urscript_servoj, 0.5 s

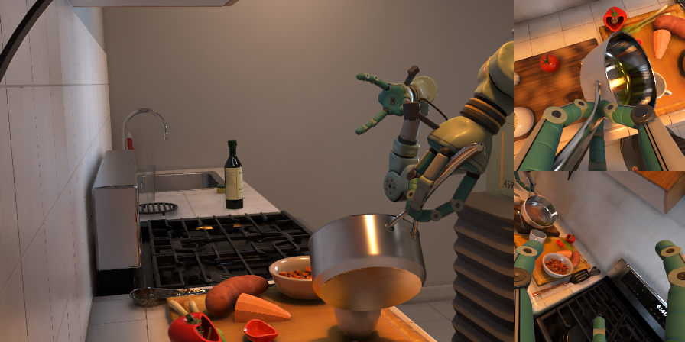R joints 21 56 68 140 -102 112 -114, 289 -345 1314, 81 57 -12, 58 -81 10, 142, tips 0 -82 147, 71 41 147, -71 41 147. L joints 93 66 -61 123 -134 111 -57, 496 310 1192, 58 -10 -81, 16 -96 23, 0, tips 0 5 144, 4 -7 143, -6 -7 144. Torso joints 411. Camera 896 1125 1386, -20 -97 -15, -98 20 -3
servoj([0.3746, 0.9712, 1.1803, 2.4381, -1.7772, 1.9496, -1.9980]) # right
rq_move(0) # right
set_thumb([0.000, -0.082, 0.147]) # right
set_index([0.071, 0.041, 0.147]) # right
set_middle([-0.071, 0.041, 0.147]) # right
servoj([1.6212, 1.1464, -1.0716, 2.1459, -2.3421, 1.9324, -0.9903]) # left
rq_move(255) # left
set_thumb([0.000, 0.005, 0.144]) # left
set_index([0.004, -0.007, 0.143]) # left
set_middle([-0.006, -0.007, 0.144]) # left
set_torso([0.411])

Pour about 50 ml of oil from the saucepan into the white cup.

servoj([0.3744, 0.9707, 1.1834, 2.4382, -1.7760, 1.9514, -1.9987]) # right
servoj([1.6961, 1.0958, -1.1376, 2.2255, -2.4630, 2.0287, -0.9711]) # left
rq_move(199) # left
set_thumb([0.000, -0.018, 0.126]) # left
set_index([-0.023, 0.013, 0.116]) # left
set_middle([0.023, 0.012, 0.116]) # left
